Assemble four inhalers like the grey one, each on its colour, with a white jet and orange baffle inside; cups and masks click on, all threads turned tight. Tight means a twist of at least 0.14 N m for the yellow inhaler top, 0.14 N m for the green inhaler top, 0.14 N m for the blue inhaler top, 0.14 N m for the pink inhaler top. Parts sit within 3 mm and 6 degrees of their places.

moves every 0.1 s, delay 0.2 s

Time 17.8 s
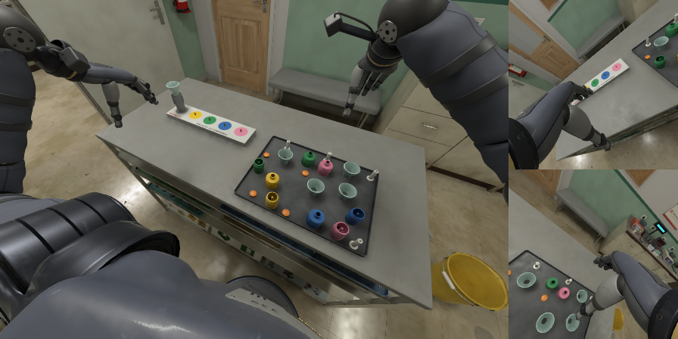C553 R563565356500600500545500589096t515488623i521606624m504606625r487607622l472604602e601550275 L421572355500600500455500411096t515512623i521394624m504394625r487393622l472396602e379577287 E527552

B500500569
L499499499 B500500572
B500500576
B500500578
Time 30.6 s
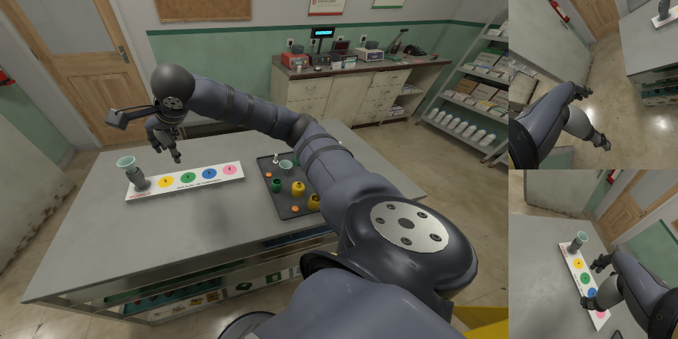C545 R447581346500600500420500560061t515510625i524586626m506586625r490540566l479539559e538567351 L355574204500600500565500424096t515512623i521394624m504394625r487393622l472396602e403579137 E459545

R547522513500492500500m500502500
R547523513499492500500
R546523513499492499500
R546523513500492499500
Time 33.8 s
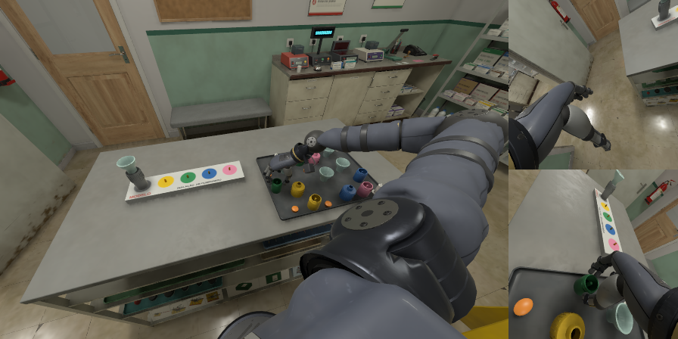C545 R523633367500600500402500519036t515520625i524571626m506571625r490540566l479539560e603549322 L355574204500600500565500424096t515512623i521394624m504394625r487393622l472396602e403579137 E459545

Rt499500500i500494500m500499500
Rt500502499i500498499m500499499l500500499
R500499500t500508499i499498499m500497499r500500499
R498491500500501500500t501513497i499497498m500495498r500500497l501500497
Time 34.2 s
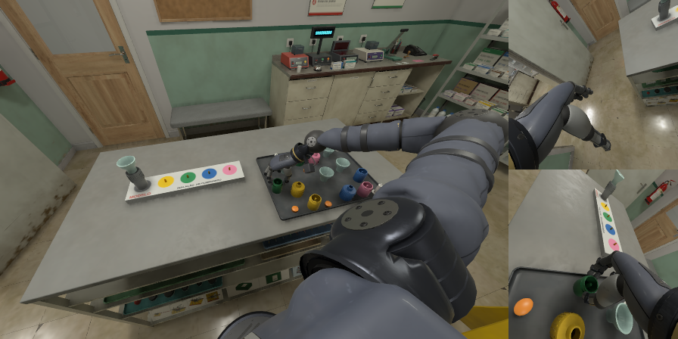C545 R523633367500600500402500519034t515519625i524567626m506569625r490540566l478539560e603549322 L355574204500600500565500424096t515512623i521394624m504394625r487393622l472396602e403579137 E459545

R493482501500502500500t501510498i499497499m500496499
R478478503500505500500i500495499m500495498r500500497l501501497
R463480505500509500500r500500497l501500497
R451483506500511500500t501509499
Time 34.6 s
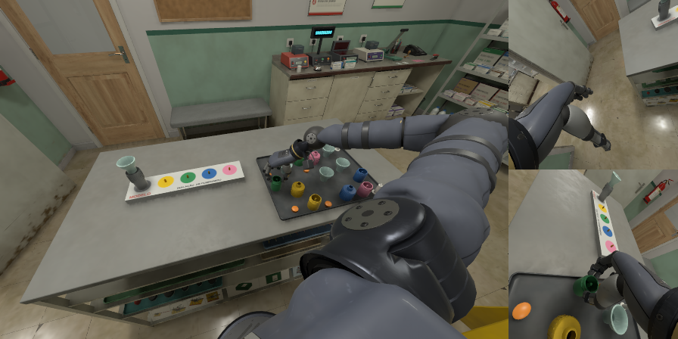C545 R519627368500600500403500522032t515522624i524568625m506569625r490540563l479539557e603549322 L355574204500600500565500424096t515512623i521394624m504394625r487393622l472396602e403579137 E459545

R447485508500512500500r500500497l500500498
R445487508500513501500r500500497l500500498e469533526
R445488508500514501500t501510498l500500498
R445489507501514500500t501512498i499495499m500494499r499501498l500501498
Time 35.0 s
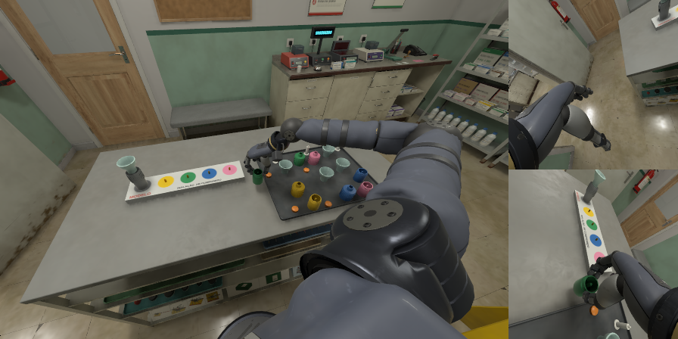C545 R498621370500600499408500539032t515521624i524567625m506569625r491540559l479540554e593562332 L355574204500600500565500424096t515512623i521394624m504394625r487393622l472396602e403579137 E459545

R445492507501513500500t501513498m500494498
R444493508500513500500i499494499m500493498r499501499l500501499
R444494507500513500500r500501499l500501499
R445495507501514500500
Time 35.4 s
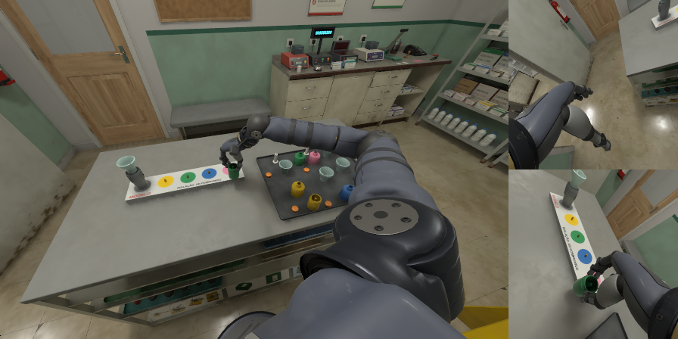C545 R474617374500600500417500556031t515522625i524567625m506569626r490541557l479541552e572574342 L355574204500600500565500424096t515512623i521394624m504394625r487393622l472396602e403579137 E459545

R445497507501514500500
R444499507500513500500r500501499l500501499
R445502507500512500500
R449507507501512500500
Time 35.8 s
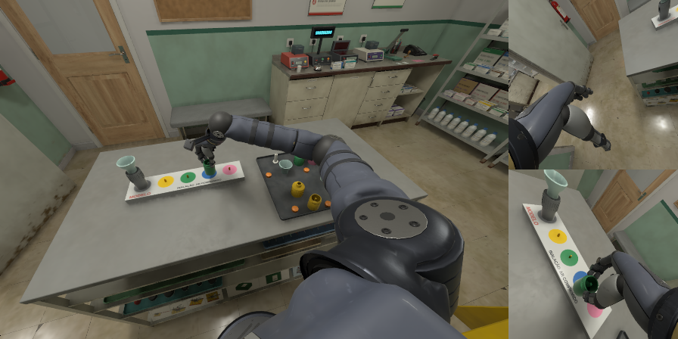C545 R450615377500600499430501571031t515522625i524567626m506569626r490542557l478541551e546580347 L355574204500600500565500424096t515512623i521394624m504394625r487393622l472396602e403579137 E459545

R456511506501511500500
R471513503501507501500
R486513502500503501500
R496510502500501500500
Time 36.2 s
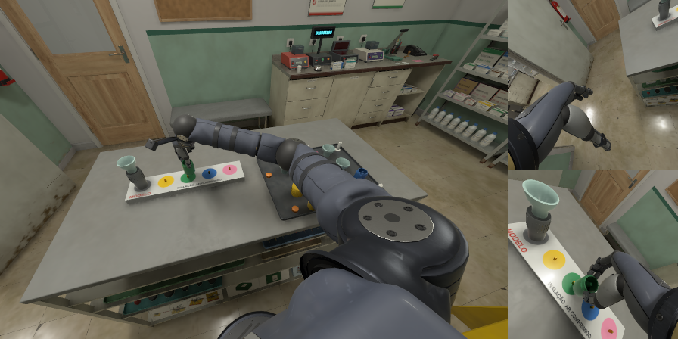C545 R431620380500600500442500581031t515522625i524567626m506569626r490542556l478542551e525582345 L355575204500600500565500424096t515512623i521394624m504394625r487393622l472396602e403579137 E459545

R499505501
R500502500
Rt502512498r500501500
hold
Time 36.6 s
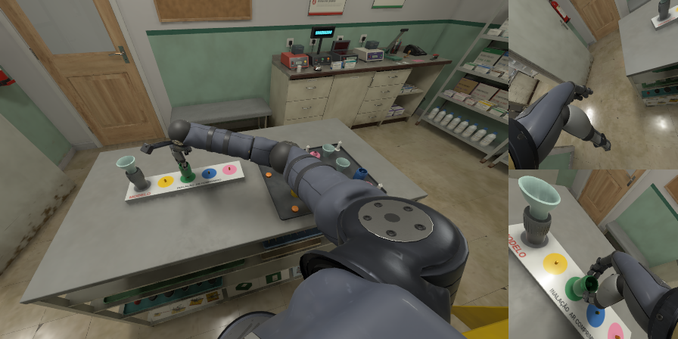C545 R430622380500600500442500582031t515522625i524567626m506569626r490542556l478542551e523583345 L355574204500600500565500424096t515512623i521394624m504394625r487393622l472396602e403579137 E459545

hold
hold
hold
R499504500e499497501
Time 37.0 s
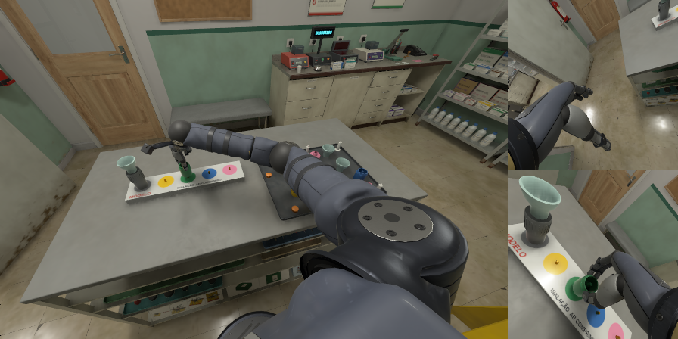C545 R430622380500600500442500582032t516521625i524567626m506569625r490543556l478542551e523583345 L355574204500600500565500424096t515512623i521394624m504394625r487393622l472396602e403579137 E459545

R497507499501500499500e497500499
R498507500e497501499
R499506499
R501506500
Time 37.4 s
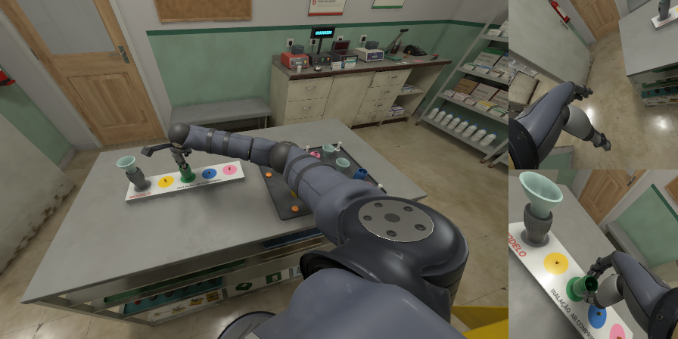C545 R429624380501600501442500582032t516521625i524567626m506569625r490543556l478542551e522583344 L355574204500600500565500424096t515512623i521394624m504394625r487393622l472396602e403579137 E459545

R501506500
R500504500
hold
hold
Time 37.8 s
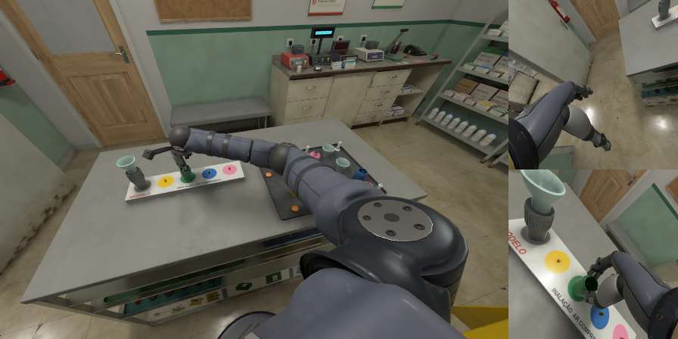C545 R429626380501600501442500582032t516521625i524567626m506569625r490543556l478542551e522584344 L355574204500600500565500424096t515512623i521394624m504394625r487393622l472396602e403579137 E459545

hold
hold
hold
R501499501
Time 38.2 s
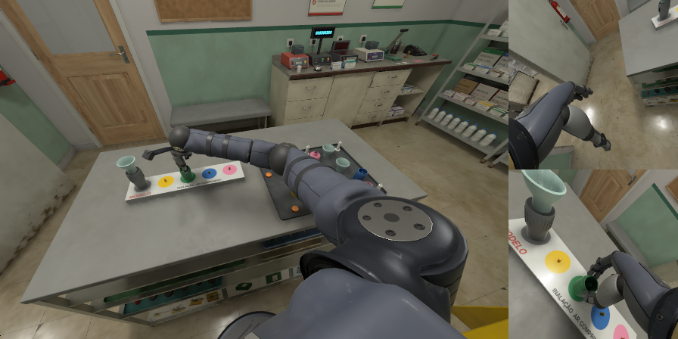C545 R429626380501600501442500582032t516521625i524567626m506569625r490543556l478542551e522584344 L355574204500600500565500424096t515512623i521394624m504394625r487393622l472396602e403579137 E459545

hold
R501499500
hold
hold
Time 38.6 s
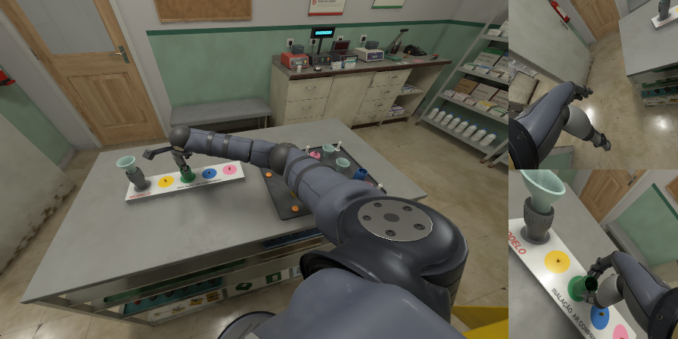C545 R429626380501600501442500582032t516521625i524567626m506569625r490543556l478542551e523584344 L355574204500600500565500424096t515512623i521394624m504394625r487393622l472396602e403579137 E459545

R500504500t501516496i499493498m500492497
R500508500t502527492i498487496m499486495r500500501l501499501
R500511500t503537486i497482494m499482492
R501513500m499481492r499500500
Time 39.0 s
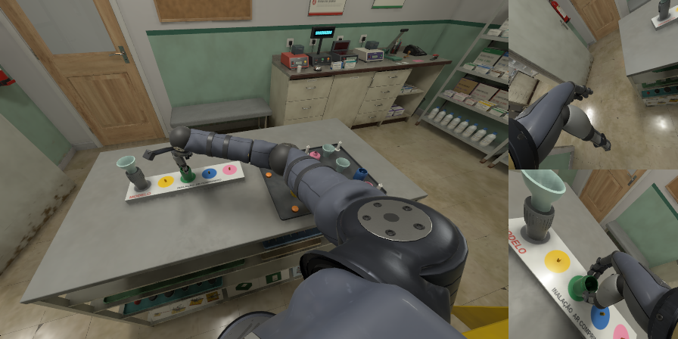C545 R429627380501600501442500582031t516522624i524567625m506569625r490543556l478542551e523585344 L355574204500600500565500424096t515512623i521394624m504394625r487393622l472396602e403579137 E459545

R501516500t504537486i498482494m500480492
R501519500i498481494l500501499
R501520500t503537486m500481493
R501521500
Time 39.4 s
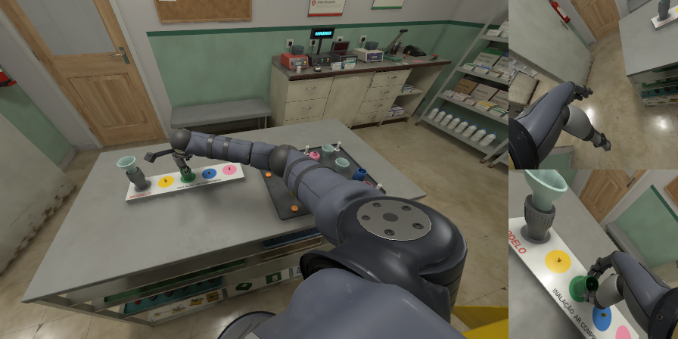C545 R428628381499600503442498582030t516522624i524566625m506568625r490543556l478542551e522586345 L355574204500600500565500424096t515512623i521394624m504394625r487393622l472396602e402579138 E459545

hold
hold
R501513500
R501506500
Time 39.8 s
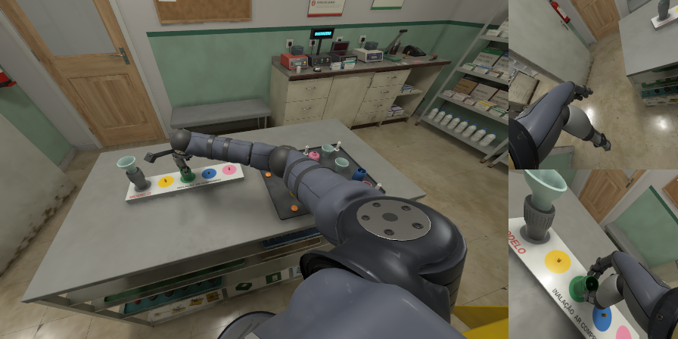C545 R428628381499600503443497582030t516522624i524566625m506568625r489543556l478542551e522586345 L355574204500600500565500424096t515512623i521394624m504394625r487393622l472396602e402579138 E459545

R501500500
R501495500499500499500
R501495500
hold
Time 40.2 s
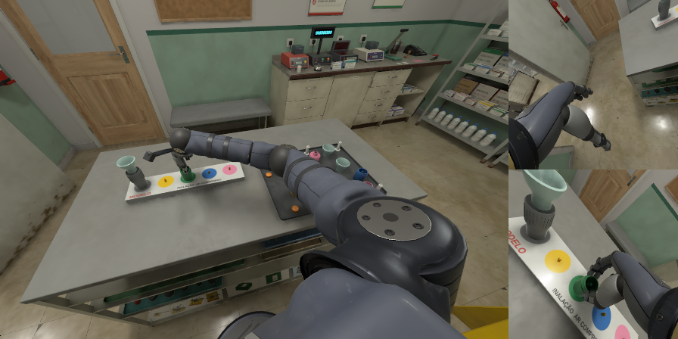C545 R429627380501600501443500582030t516523624i524566625m506568626r489543556l478542551e523585344 L355574204500600500565500424096t515512623i521394624m504394625r487393622l472396602e403579136 E459545

hold
R501497500t501520495i499490497m500490496 L501500500
R501499500t500499500i500499500m500499500
Rt500498500i500501500m500502500
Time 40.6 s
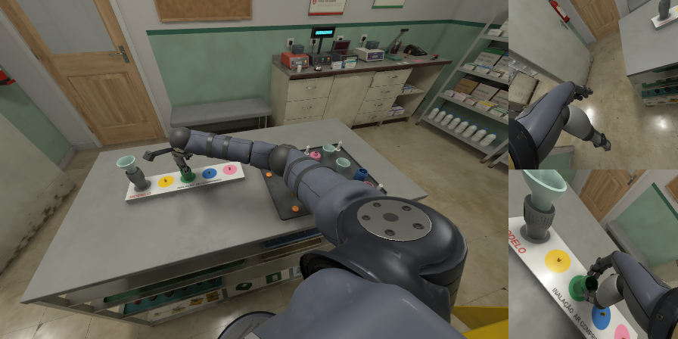C545 R429627380501600501443500582030t516522624i525567625m507568626r489543556l478542551e523585344 L355574204500600500565500424096t515512623i521394624m504394625r487393622l472396602e403579137 E459545

R503497500t500498500i499503500m500503500
R512491500500501500500t500497500i499504500m500504500
R524485500500502500500t499494500i499508500m500507500r500499502l500499501 L501500499
R539486500499503500500t499487500i499516499m500514499r500498504l501498505 L501499499
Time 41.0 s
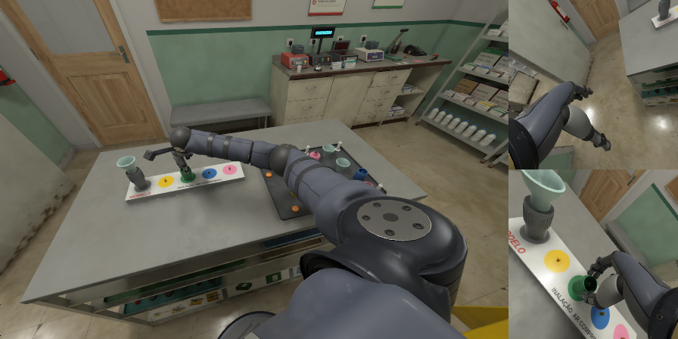C545 R431625380501600501443499582037t516520625i524571626m507571626r489543556l478542551e525585344 L355575204500600500565500424096t515512623i521394624m504394625r487393622l472396602e403579137 E459545

R550489500499504500500m500514499r500499503l500499503e547494506
R556492501500504500500i500510499m500509499r500499506l501498506
R556494501500504500500i500502500
R555496500499504499500r500499505
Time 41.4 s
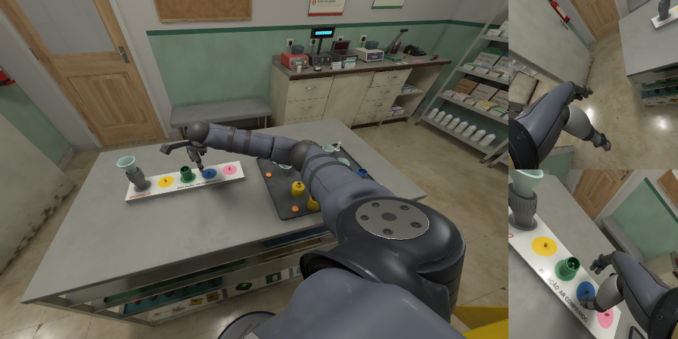C545 R450620380500600502447499585064t515508625i523587625m507586625r490541560l478540555e543583346 L355575204500600500565500424096t515512623i521394624m504394625r487393622l472396602e403579137 E459545

R555497500499504499500r500500502l500500502
R555497501499504500500t500501500r500500502
R556498501499505500500
R556498501500505500500
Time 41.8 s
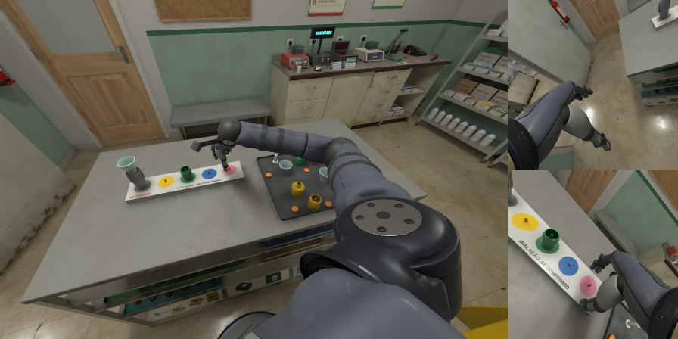C545 R474619380501600501453500588064t515507625i523586625m507586625r490540565l478539559e566579344 L355575204500600500565500424096t515512623i521394624m504394625r487393622l472396602e403579137 E459545

R555499501500504500500
R555499501500504500500
R555499501499504500500
R555500501499504500500
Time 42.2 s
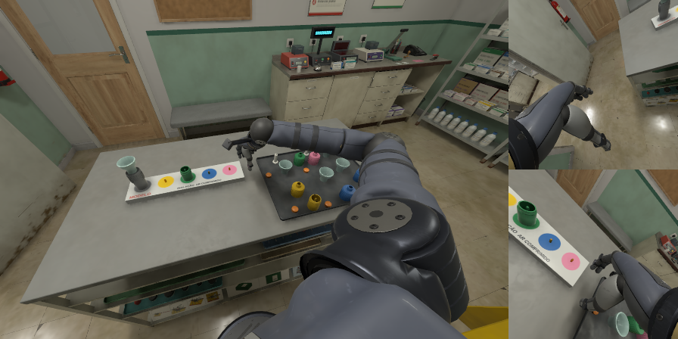C545 R498618381500600501459499591064t515507625i523586625m507586625r490541566l478539559e587569336 L355575204500600500565500424096t515512623i521394624m504394625r487393622l472396602e403579137 E459545

R556500501500504500500
R556501501500504500500
R556501501500505500500e525461469
R555501500499505500500e519466470
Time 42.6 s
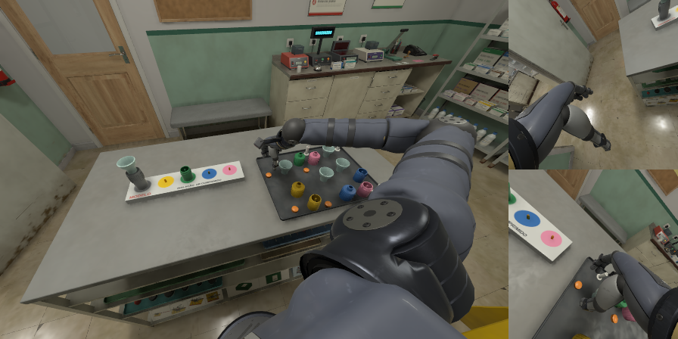C545 R525619381500600501465499594064t515507625i523586625m507586625r490541566l478539559e602551323 L355575204500600500565500424096t515512623i521394624m504394625r487393622l472396602e403579137 E459545

R555501501499504500500e516467470
R556502501500504499500e511467472
R556502501500504500500
R555502501500505500500
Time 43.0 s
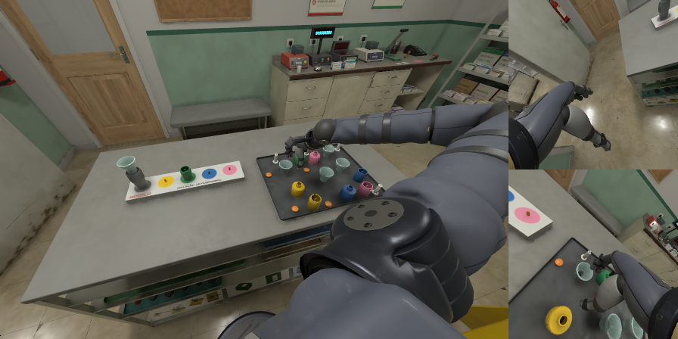C545 R546619381500600500471500596064t515507625i523586625m507586625r490541566l478539559e609536311 L355574204500600500565500424096t515512623i521394624m504394625r487393622l472396602e403579137 E459545

R555502501500505500500
R555503501500504500500
R555504501500504500500
R554504501499504500500e493480497
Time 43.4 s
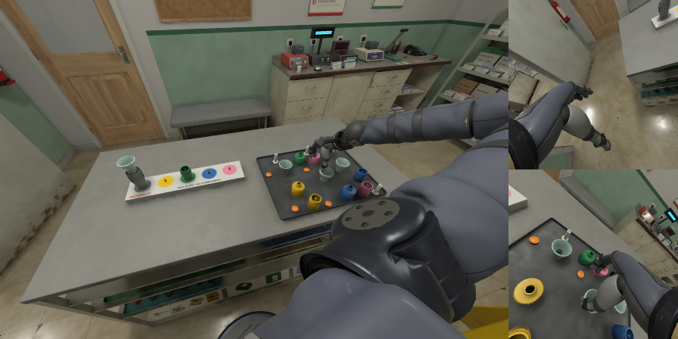C545 R573620382500600501478499597064t515507625i523586625m507586625r490541566l478539559e610525302 L355574204500600500565500424096t515512623i521394624m504394625r487393622l472396602e403579137 E459545

R554503501500504499500e499492494
R554504502500505499500e512512484
R553505501500505500500e520527478
R550506500500503501500
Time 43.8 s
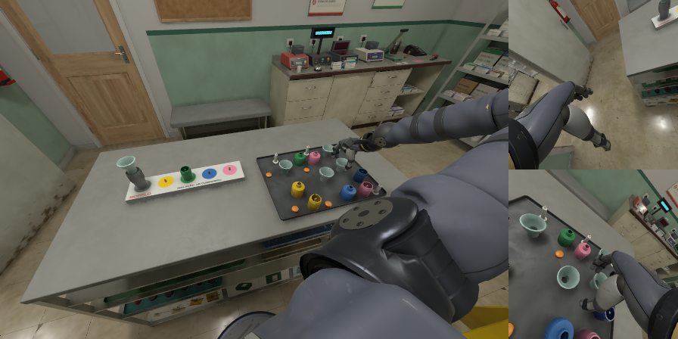C545 R593621382501600500484500599064t515507625i523586625m507586625r490541566l478539559e611522298 L355575204500600500565500424096t515512623i521394624m504394625r487393622l472396602e403579137 E459545

R547508500500503500500
R535509500
R522508501500501499500
R511505501500501499500
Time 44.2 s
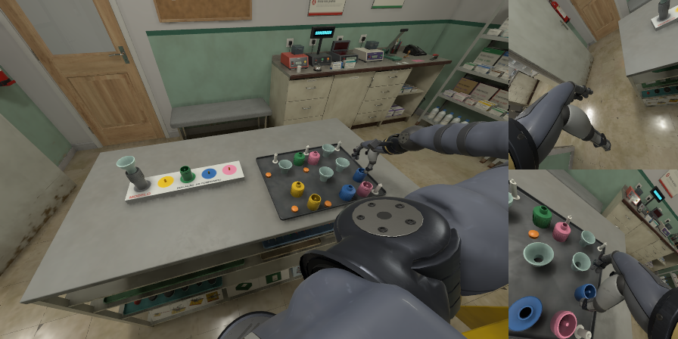C545 R613625382499600500488500599064t515507625i523586625m507586625r490541566l478539559e617535290 L355574204500600500565500424096t515512623i521394624m504394625r487393622l472396602e402579137 E459545

hold
hold
hold
hold
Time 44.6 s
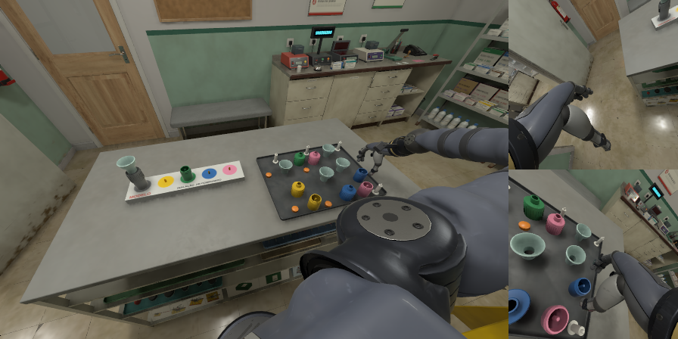C545 R615626382500600500489500599064t515507625i523586625m507586625r490541566l478539559e618537290 L355574204500600500565500424096t515512623i521394624m504394625r487393622l472396602e403579137 E459545

R500506500t500504500i500495500m500495500
R500512499
R501514499t500504500i500495500m500495500
R501512500t500504500i500495500m500495500
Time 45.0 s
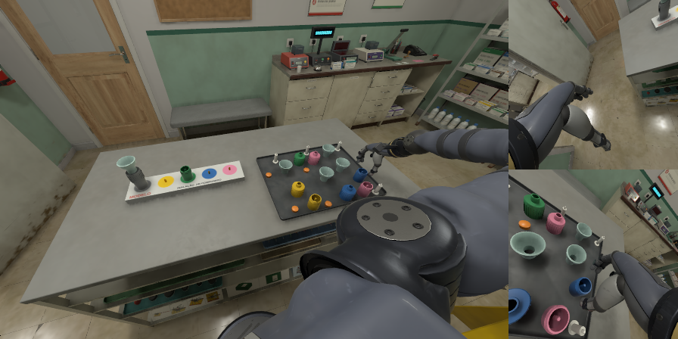C545 R615629382500600500489500599058t515510625i523583625m507583625r490541566l478539559e618538291 L355574204500600500565500424096t515512623i521394624m504394625r487393622l472396602e403579137 E459545

R500510500t500504500i500495500m500495500
R500508500t500504500i500495500m500495500
Rt500504500i500495500m500495500
R499501500t500504500i500495500m500495500
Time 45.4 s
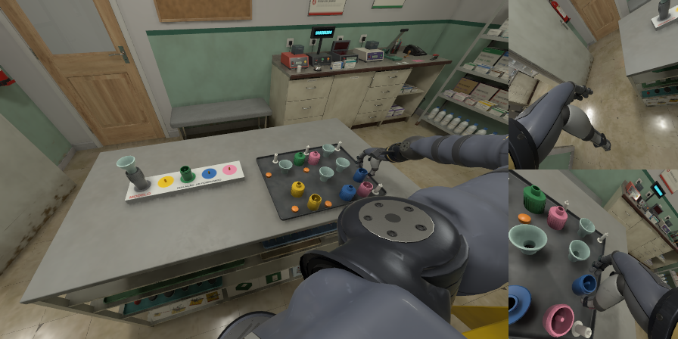C545 R615633382500600500489500599047t515515625i523576625m507576625r490541566l478539559e618540292 L355574204500600500565500424096t515512623i521394624m504394625r487393622l472396602e403579137 E459545

Rt500504500i500495500m500495500
Rt500504500i500495500m500495500
R500500500t500505500i500495500m500495500
Rt500505500i500495500m500495500
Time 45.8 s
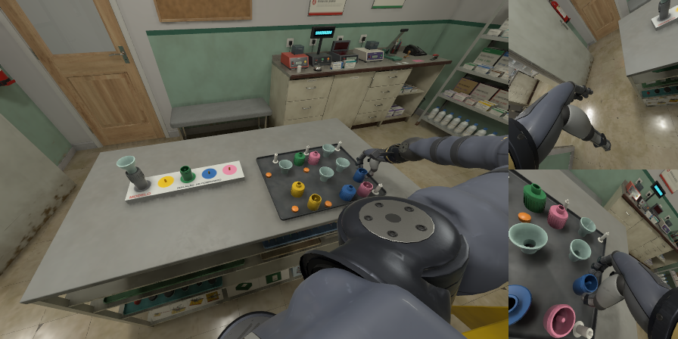C545 R615633382500600500489500599037t515519625i523571625m507571625r490541566l478539559e618540292 L355574204500600500565500424096t515512623i521394624m504394625r487393622l472396602e403579137 E459545

Rt499500500i500499500m500495500
Rt500502500i500499500m500499500
Rt500508499i500497499m500498499r500500499
Rt501513497i500495498m500497498r500500497l501500497
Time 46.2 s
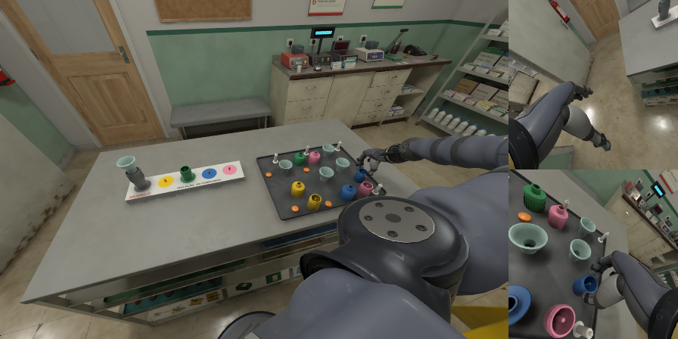C545 R615633382500600500489500599034t515519625i523569626m507567626r490541566l478539559e618541292 L355574204500600500565500424096t515512623i521394624m504394625r487393622l472396602e403579137 E459545

Rt501514497i499494498m499495498
R500501499i499493499m499493498r500500497
Rr500500497l501501498
Rl501501498
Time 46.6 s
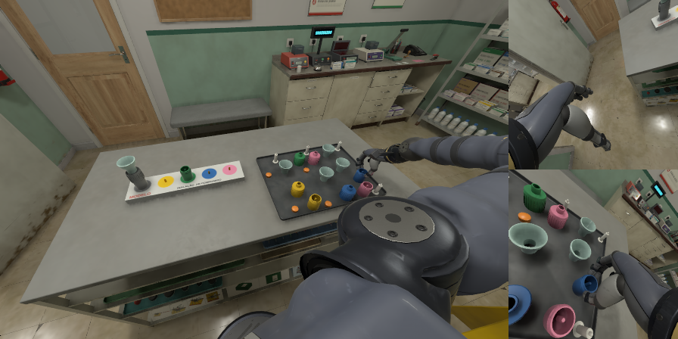C545 R615634382500600500489500599032t515522624i524569625m506568625r490540563l479539556e618541292 L355574204500600500565500424096t515512623i521394624m504394625r487393622l472396602e403579137 E459545

Rr500500497l500501498
hold
R498493500r500501497l500500498
R493480500
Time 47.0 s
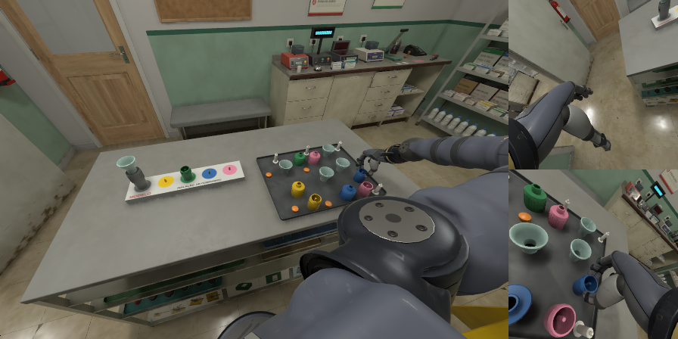C545 R615634382500600500489500599032t515522624i524568626m506568625r490540560l479540554e618541292 L355574204500600500565500424096t515512623i521394624m504394625r487393622l472396602e403579137 E459545

R483470501r500501498l500501498
R470466501
R458469501r500501498l500501499
R451476501
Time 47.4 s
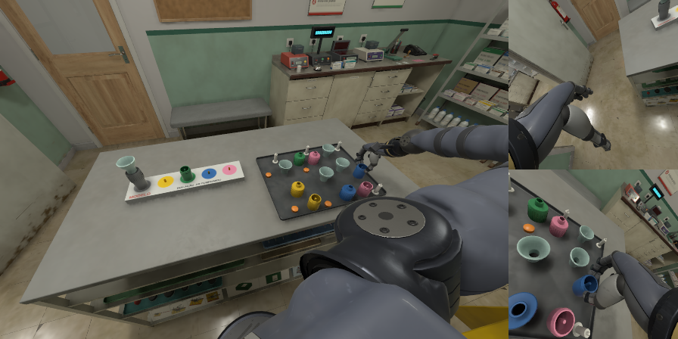C545 R608623382500600500489500599032t515522624i524568626m506568626r490541557l478541552e615530292 L355574204500600500565500424096t515512623i521394624m504394625r487393622l472396602e402579137 E459545

R447483502e474462522
R447488501e482478516
R447491501e495498508
R448492501500501501500
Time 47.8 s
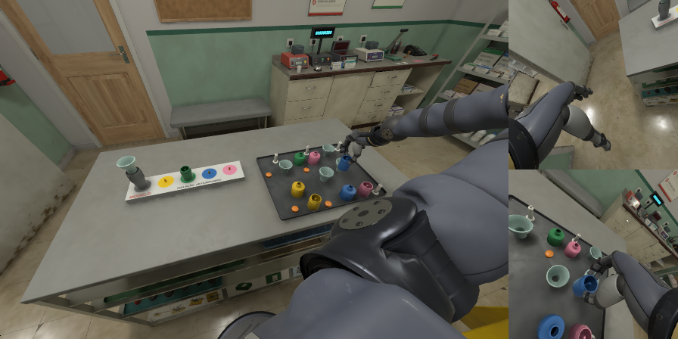C545 R587615382501600500489500599032t515522624i524568626m506568626r490542556l478541551e607515299 L355574204500600500565500424096t515512623i521394624m504394625r487393622l472396602e403579137 E459545

R447493501
R446495501
R445497502
R446498502
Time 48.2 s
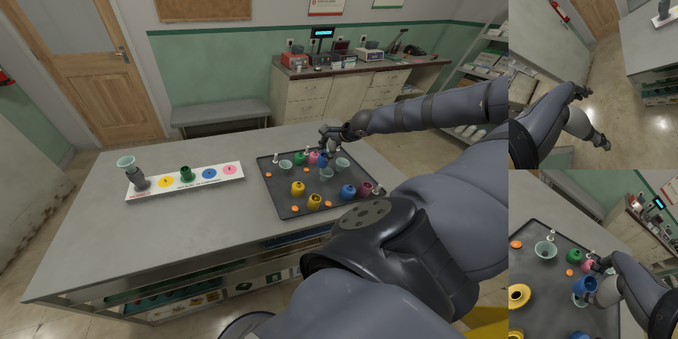C545 R563611383500600500490500599032t515522624i524568626m506568626r490542556l478541551e607521304 L355574204500600500565500424096t515512623i521394624m504394625r487393622l472396602e402579137 E459545

R446499501
R446500501
R445501501
R445502501
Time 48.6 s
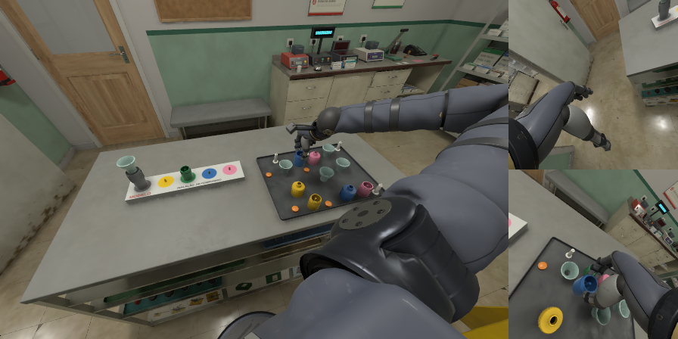C545 R540611384500600500490500599032t515522624i524568626m506568626r490542556l478541551e606535316 L355574204500600500565500424096t515512623i521394624m504394625r487393622l472396602e403579137 E459545

R446502501
R446503502
R445503501500501500500e457560530
R445504501
